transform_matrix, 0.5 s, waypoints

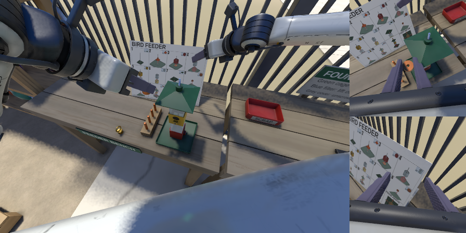R 636 -257 262, 78 11 -62, 14 -99 0, 88. L 424 6 316, 45 -47 -76, -74 -67 -3, 27. Base. Head -12 54. Camera 142 -15 541, 58 -13 -81, -21 -98 0
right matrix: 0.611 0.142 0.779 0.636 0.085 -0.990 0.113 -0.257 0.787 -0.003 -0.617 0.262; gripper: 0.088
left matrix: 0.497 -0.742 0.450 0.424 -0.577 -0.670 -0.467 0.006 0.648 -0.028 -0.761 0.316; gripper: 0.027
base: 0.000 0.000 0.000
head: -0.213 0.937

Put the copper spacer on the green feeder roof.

right matrix: 0.611 0.143 0.778 0.636 0.085 -0.990 0.115 -0.257 0.787 -0.004 -0.617 0.262
left matrix: 0.461 -0.793 0.399 0.404 -0.600 -0.609 -0.518 -0.063 0.654 -0.001 -0.756 0.357; gripper: 0.000
